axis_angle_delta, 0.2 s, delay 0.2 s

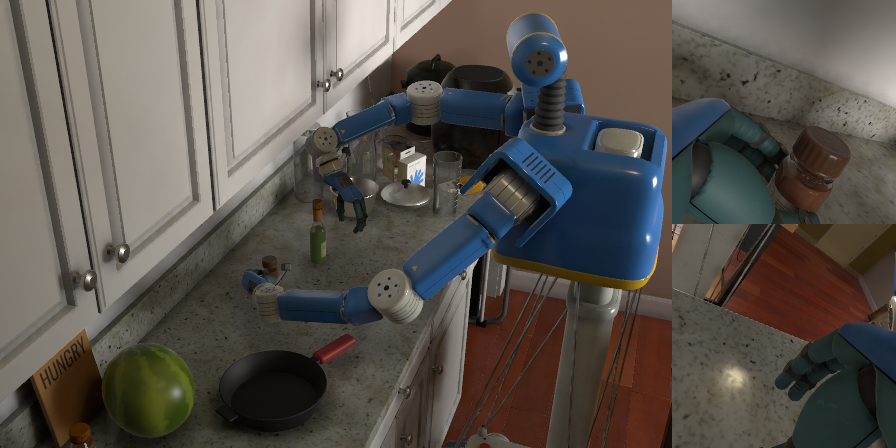R 518 38 166, 0 -1 -100, -87 50 -1, 57, tips 15 11 124, 21 83 126, 4 83 125. L 679 200 52, -2 -93 -38, -100 2 0, 35, tips 16 -22 124, 20 -72 125, 3 -72 125. Camera -165 1802 1194, 33 -81 -48, -93 -38 0

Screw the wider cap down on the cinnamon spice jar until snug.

right position: 0.2 0.1 -0.1; rotation: -0.15 0.99 -0.02 0.1; gripper: 5.7; thumb: 0.0 -0.1 0.0; index: 0.0 0.0 0.0; middle: 0.0 0.0 0.0
left position: 0.0 0.1 -0.6; rotation: 0.66 0.70 0.25 0.6; gripper: 2.0; thumb: 0.0 -3.8 -1.5; index: 0.0 2.6 -0.9; middle: 0.1 1.4 -0.5
